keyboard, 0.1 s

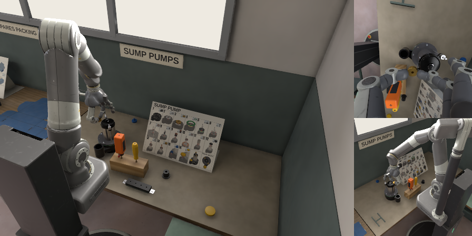R -376 786 1043, -1 100 0, 28 0 96, 18, tips 0 -23 158, 30 95 176, 0 19 160, -30 95 176. Base. Camera 1029, 3 59 81, 100 -4 0

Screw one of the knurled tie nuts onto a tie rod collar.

> d12 f4 w3 e1 x15
